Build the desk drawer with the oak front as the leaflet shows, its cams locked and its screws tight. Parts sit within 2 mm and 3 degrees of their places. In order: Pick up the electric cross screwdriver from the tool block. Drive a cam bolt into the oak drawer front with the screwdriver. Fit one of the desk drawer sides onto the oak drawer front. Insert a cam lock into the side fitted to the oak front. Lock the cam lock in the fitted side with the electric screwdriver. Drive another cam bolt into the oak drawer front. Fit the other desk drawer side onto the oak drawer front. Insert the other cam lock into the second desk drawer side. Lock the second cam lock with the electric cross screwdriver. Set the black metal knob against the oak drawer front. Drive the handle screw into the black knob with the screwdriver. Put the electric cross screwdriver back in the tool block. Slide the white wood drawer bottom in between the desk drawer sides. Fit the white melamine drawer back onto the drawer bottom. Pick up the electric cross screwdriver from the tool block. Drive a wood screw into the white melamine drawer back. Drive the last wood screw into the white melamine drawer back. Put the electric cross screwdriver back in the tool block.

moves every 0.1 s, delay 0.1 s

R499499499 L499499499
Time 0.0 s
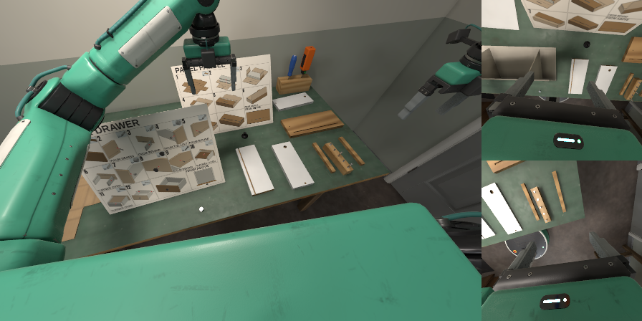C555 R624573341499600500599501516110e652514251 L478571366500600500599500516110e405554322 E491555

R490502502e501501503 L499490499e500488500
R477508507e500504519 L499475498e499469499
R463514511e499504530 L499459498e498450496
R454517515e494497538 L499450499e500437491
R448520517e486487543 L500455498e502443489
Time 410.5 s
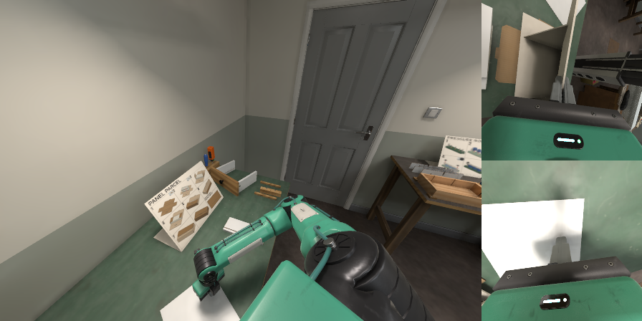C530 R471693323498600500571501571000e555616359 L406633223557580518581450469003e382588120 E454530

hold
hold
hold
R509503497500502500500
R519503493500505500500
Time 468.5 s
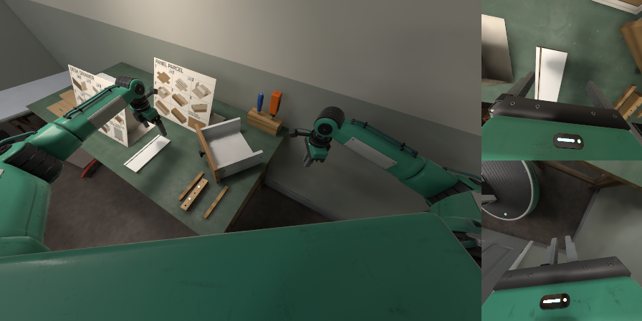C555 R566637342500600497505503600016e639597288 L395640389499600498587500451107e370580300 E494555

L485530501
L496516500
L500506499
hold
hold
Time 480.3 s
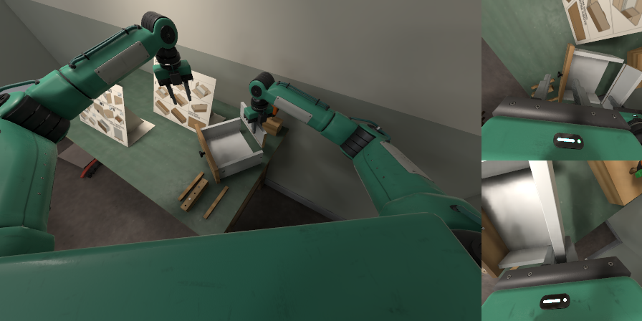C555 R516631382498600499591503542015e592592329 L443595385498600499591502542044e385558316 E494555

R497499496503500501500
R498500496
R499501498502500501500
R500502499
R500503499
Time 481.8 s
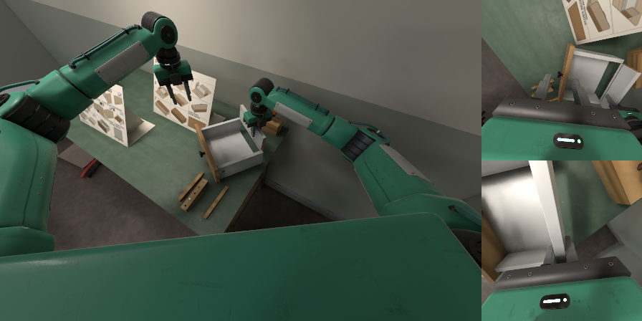C555 R515635381496600501590503542015e594594328 L443595385498600499591502542044e385558315 E494555

R500502499499500499500
R500503499
R500505499
R500505499497500499500
R500499500500500500500
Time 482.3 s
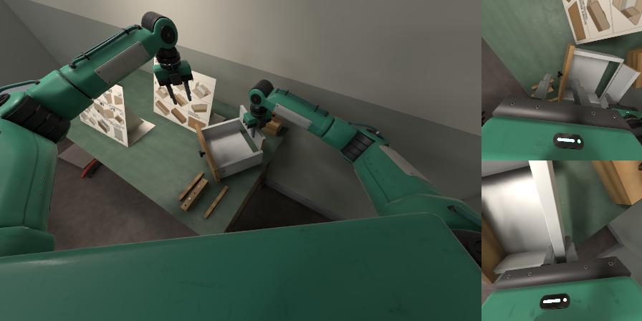C555 R515636381496600503591502542015e593595328 L443595385498600499591502542044e385558316 E494555

R500499499499500499500
hold
hold
hold
hold
R501498498497500499500
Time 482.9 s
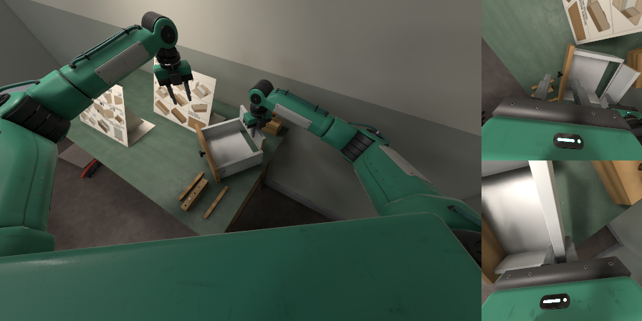C555 R515636381496600502591502542015e594595328 L443595385498600499591502542044e385558316 E494555

R501496498496500499500
R501494499
R501493499
R501494498500500500500
R502496497
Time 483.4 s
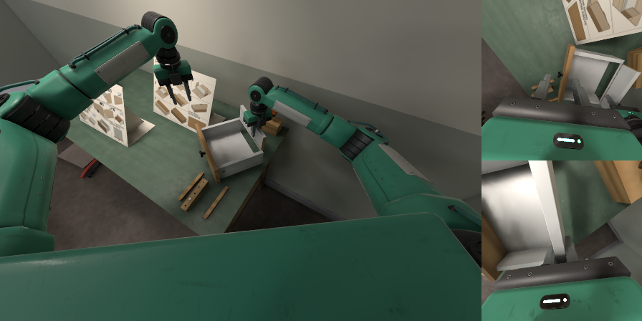C555 R515635380497600499591503542015e593594328 L443595385498600499591502542044e385558315 E494555

R502498497
R501499497
hold
hold
hold
L512510503501500498500
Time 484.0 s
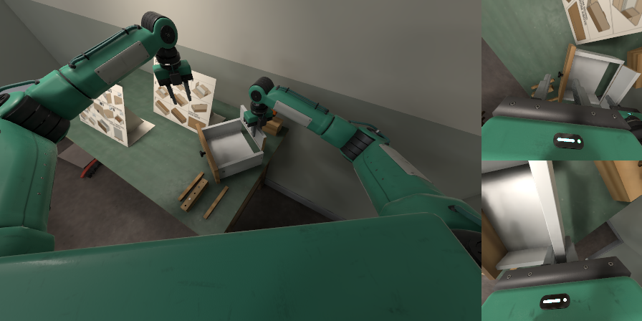C555 R516634380497600498591503542015e593594328 L443595385498600499591502542044e385558315 E494555

L525522509503500494500
L537533514504501490500
L545539517506501486460
R501498499 L549542518508500484460
L548541518508500483464e520533503
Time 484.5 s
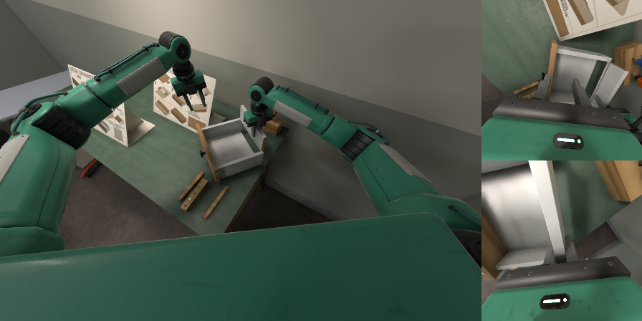C555 R516634380497600498591503542015e593594328 L457608391512599504590488541036e391568318 E494555

L548541518508501484500e523531503
L545543518507501487500
L536549515505500491500
L526553512
L515546508501500498500
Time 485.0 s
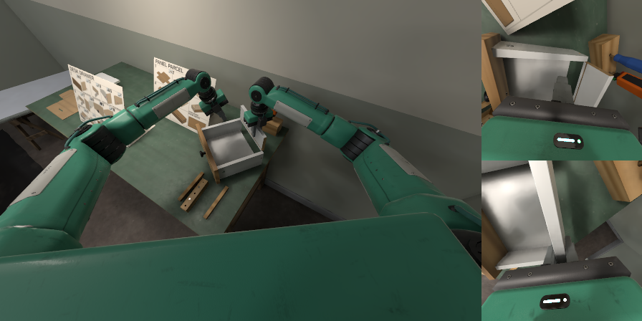C555 R516635380497600498591503542015e593594328 L481632401535592515585462537000e403585319 E494555

L508535505501500499500
L502518503
hold
hold
hold
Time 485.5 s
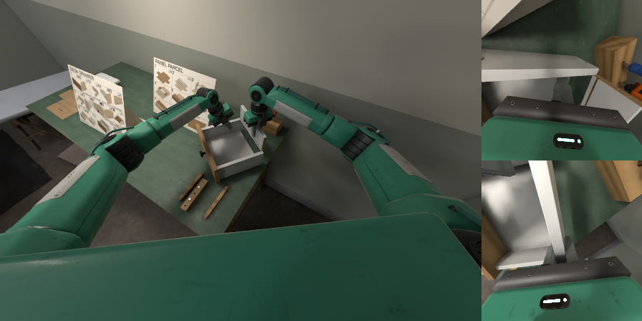C555 R516635380497600498591503542015e593594328 L485648404537592516584460537000e411592319 E494555

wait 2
L499499499
L499499501
L498499502
L498498503
L498498503
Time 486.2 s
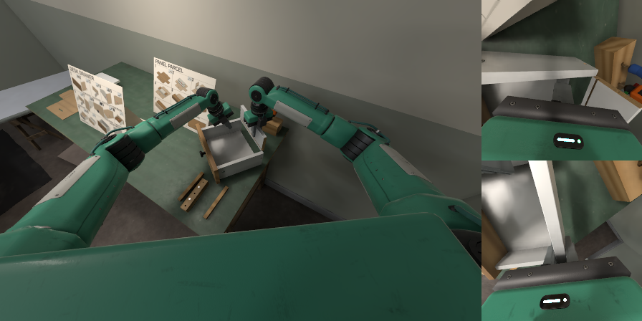C555 R516635380497600498591503542015e593594328 L485648405537592516584460537000e411592319 E494555

L498498503
L498499502
R500499499 L500499498
hold
hold
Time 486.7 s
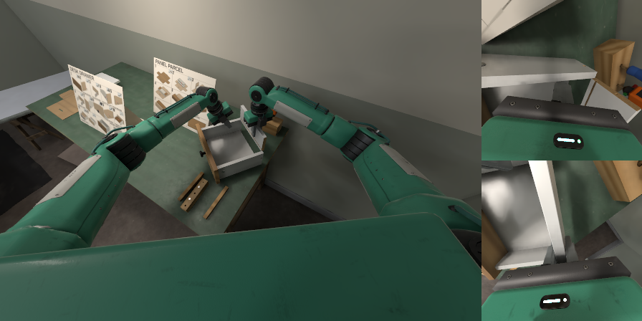C555 R516635380497600498591503542015e593594328 L484648406537592516584460537000e412591319 E494555

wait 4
L499499500
hold
L499498501
hold
hold
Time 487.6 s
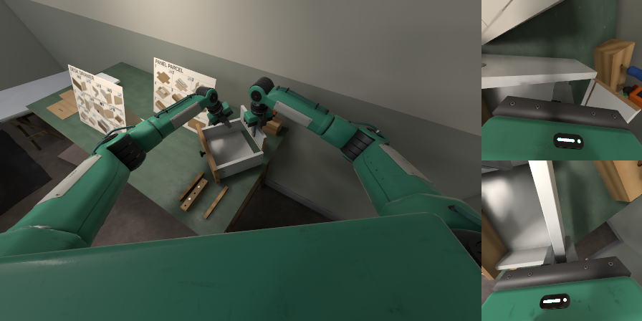C555 R516635380497600498591503542015e593594328 L484648406537592516584460537000e413591319 E494555

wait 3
R500500498
R500502498
R500503499
R500502499499501499500
R500502498
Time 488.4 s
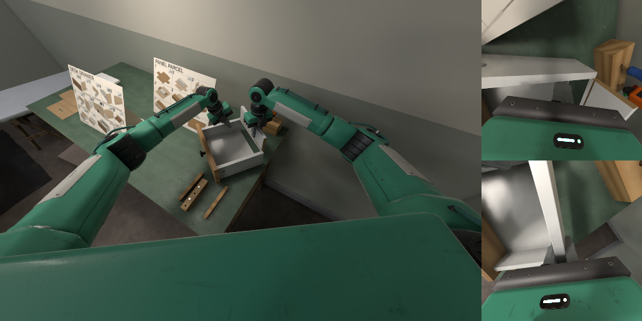C555 R516636380498600498591503542015e593594328 L484648407537592516584460537000e413591320 E494555

R499502498
R500502498
R500502498
R500502498
R500502498
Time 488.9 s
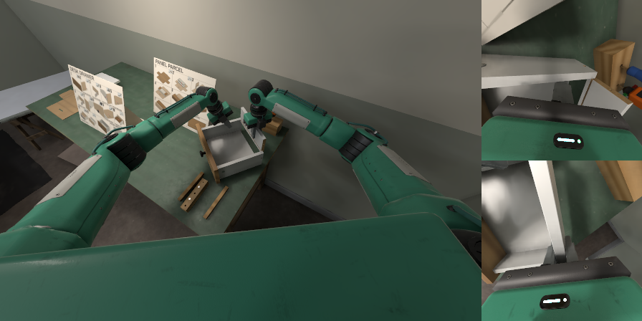C555 R516637380498600498591503541015e592595328 L484648407537592516584460537000e413591320 E494555

R500501498499501499500
hold
R500499498500500500500
R500498498
hold
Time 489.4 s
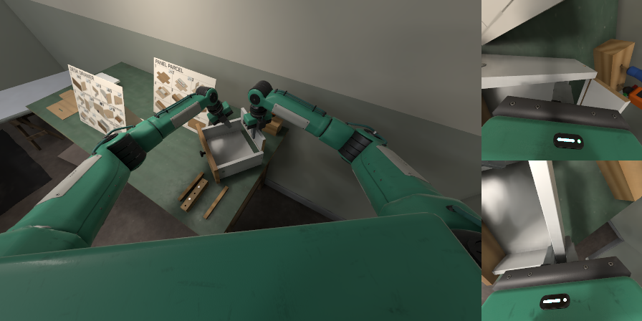C555 R516638380498600498591502541015e592595328 L484648406537592516584460537000e413591319 E494555

R500503498
R500511498
R500517498
R500518498
R499518498
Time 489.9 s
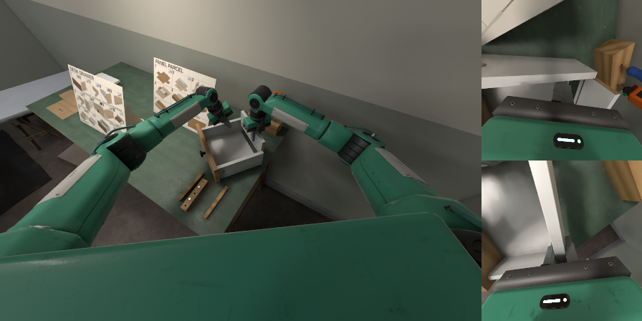C555 R516643380498600498591502541015e592597327 L484648406537592516584460537000e413591320 E494555

R499518498499500500500
R499517498
R500514498
R500511498
R500508498
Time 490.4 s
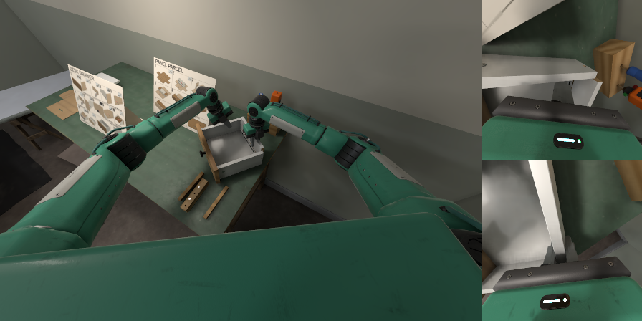C555 R515652380498600497591503540015e591601325 L484648407537592516584460537000e413591320 E494555

R500505498
hold
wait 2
R500500498
R500502498
R500504498
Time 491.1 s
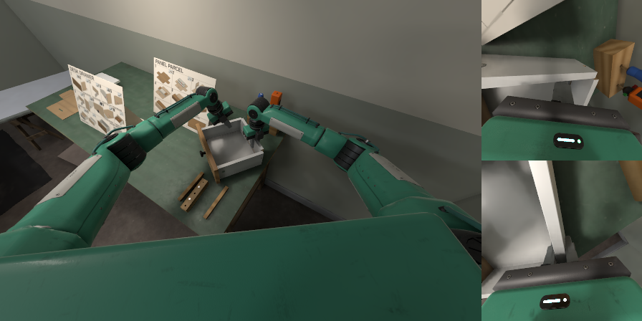C555 R515655380498600497591503540015e590602325 L484648407537592516584460537000e413591320 E494555

R500504498
R500504498
R500504498
R500505498
hold
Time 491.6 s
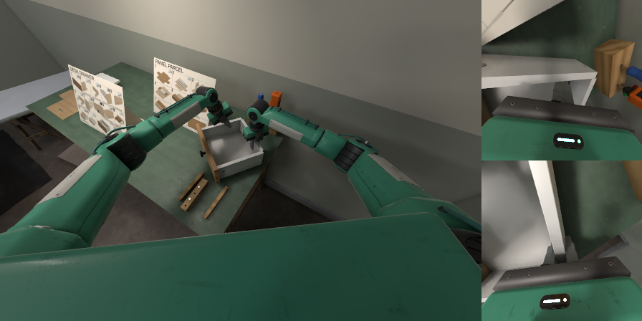C555 R515657380498600498591503540015e590603324 L484648407537592516584460537000e413591320 E494555

hold
hold
R500505498499500499500
R500505498499500498500
R500505498499500497500
R500505497499500497500
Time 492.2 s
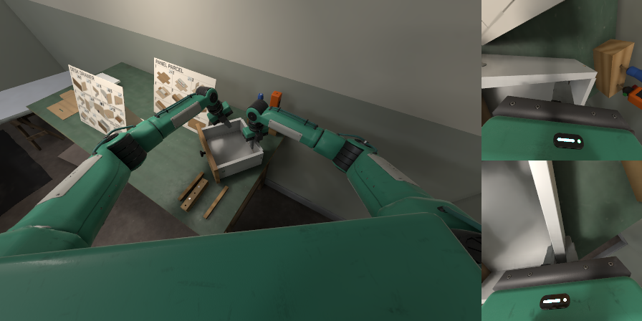C555 R515657381499600499591501540015e590603325 L484648407537592516584460537000e413591320 E494555

R500505497499500497500
R500505497500500497500
R500505497500500497500
hold
R499505497499500498500
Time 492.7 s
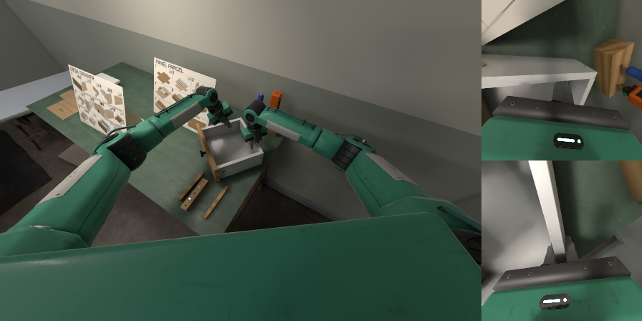C555 R515657380503600500591497540015e589602326 L484648407537592516584460537000e413591320 E494555

R498505497
R497505497
R497505496
R496505496
R496506496
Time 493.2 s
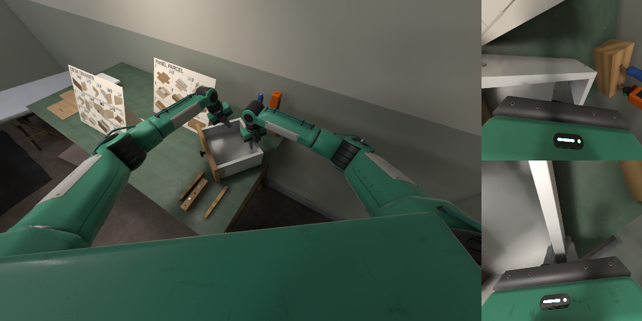C555 R514657380505600501592495540015e588602326 L484648407537592516584460537000e413591320 E494555

R496505496
R496506495 L499499500
hold
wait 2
R499505497
R499503497498499501500
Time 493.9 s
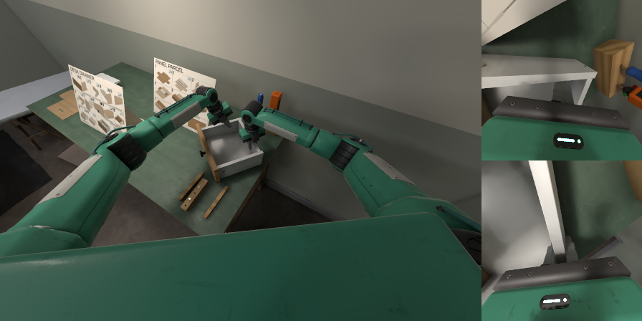C555 R513657380505600501592495540015e587603326 L484648407537592516584460537000e413591320 E494555

R499502497498499502500
R500501497497500502500
R500501497497500502500
R500501497497500502500
R500501497497500502500
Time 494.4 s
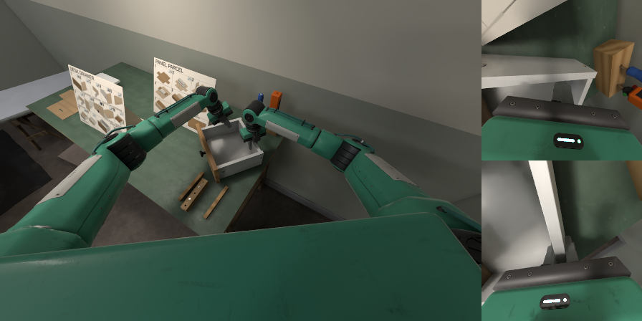C555 R513657379501600499592499540015e588603325 L484648407537592516584460537000e413591320 E494555

R500502497497500502500
hold
hold
R500502497498499501500
R501501498
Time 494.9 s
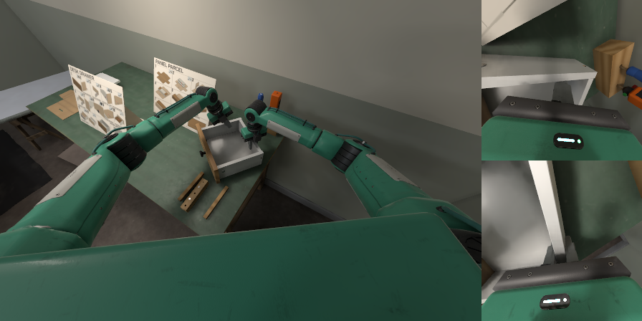C555 R513657379498600498592502540015e589603325 L484648407537592516584460537000e413591320 E494555

hold
R502501498
hold
hold
R501501498
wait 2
L501499496
R501501498498500500529 L502499492
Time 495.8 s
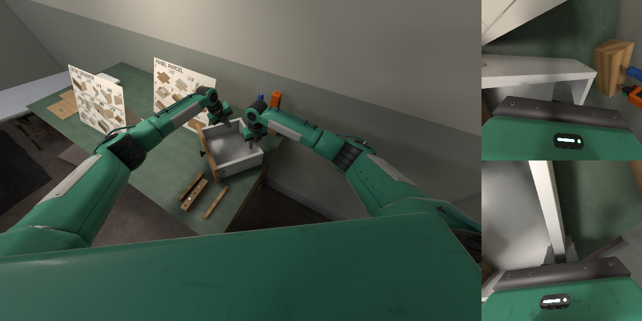C555 R513657379497600498591504541015e589603324 L484648407537592516584460537000e413591320 E494555

L502499492
L501499496
hold
L499497498
L496484496
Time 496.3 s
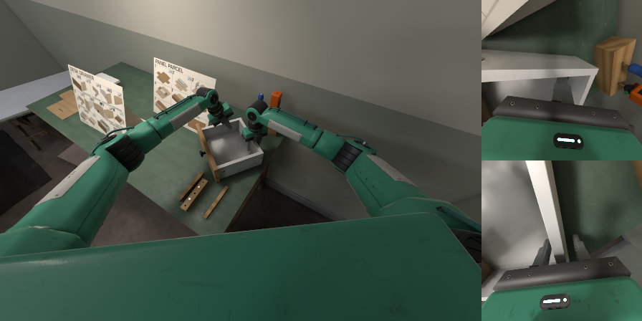C555 R514657379497600496591504541044e589604324 L485648405537592516584460537000e411592319 E494555

R500497499 L491468493
R500484499 L482456490500500501500
R499469499 L472450487499500503540e473477499
R499454500 L462452484497500508540e473471500
R501446502500501500524 L454458483494500512540e477469500
